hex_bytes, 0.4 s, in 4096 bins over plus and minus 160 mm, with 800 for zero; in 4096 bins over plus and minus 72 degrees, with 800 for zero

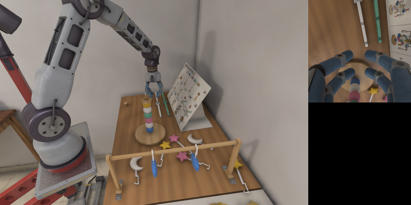R -32 460 830, 1 100 -1, 100 -1 -9, 19, tips 19 -18 146, 18 17 146, -18 17 146, -18 -17 146. Base. Camera 1382, -4 53 85, 100 8 0

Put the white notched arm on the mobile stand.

BA8839BD280580D73BCDE800800800800800800800800800800800800800800800
